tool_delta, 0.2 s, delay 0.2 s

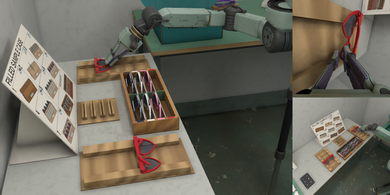R -172 657 1370, -72 69 -12, -67 -73 -13, 10. Base. Camera 693, -2 52 85, 100 3 0

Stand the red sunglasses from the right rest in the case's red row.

R500519478501501501490 B500500500
